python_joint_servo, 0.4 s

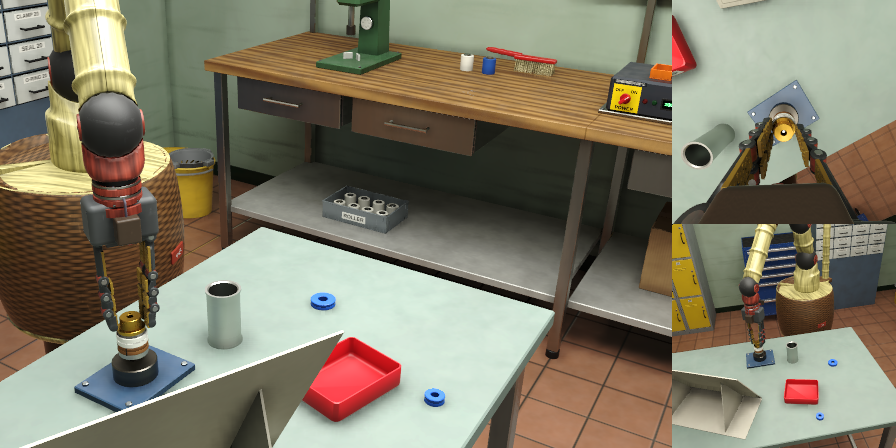R joints 58 18 27 93 0 41 -8, 329 -482 120, 0 0 -100, -77 -64 0, 37. Torso joints 268. Camera 789 -1364 704, -17 89 -42, 98 19 2
arm.servo_j([1.016, 0.308, 0.479, 1.625, -0.002, 0.721, -0.141])
arm.gripper.move(0.037)
torso.move(0.268)

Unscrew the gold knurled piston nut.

arm.servo_j([1.017, 0.305, 0.483, 1.624, -0.002, 0.722, 0.778])
